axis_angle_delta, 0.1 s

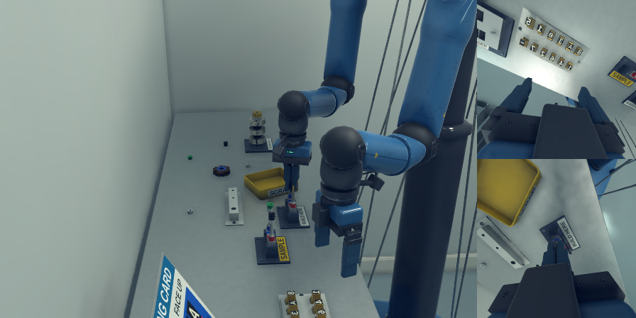R 360 25 88, 0 0 -100, -81 59 0, 7. L 450 420 149, 0 0 -100, 0 -100 0, 94. Base. Camera 886 1144 735, -29 -86 -42, -94 33 -2

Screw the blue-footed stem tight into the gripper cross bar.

right position: 0.0 0.0 -0.1; rotation: 0.00 0.01 1.00 1.5; gripper: 1.7
left position: 0.0 0.0 0.0
base: 0.0 0.0 0.0
